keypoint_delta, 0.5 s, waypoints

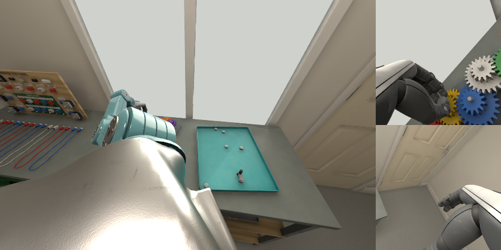R 408 72 -62, 0 100 0, 95 0 32, 96, tips 15 -12 123, 21 106 124, 4 106 125. L -305 518 677, 0 100 0, -29 0 -96, 11, tips 15 -34 124, 24 -60 125, 6 -60 125. Base. Head 71 42. Camera 577, 0 66 75, 100 0 0

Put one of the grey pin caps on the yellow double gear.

R500500500 L499504502505500506499500486t500488496i499506498m500507497 B500500500
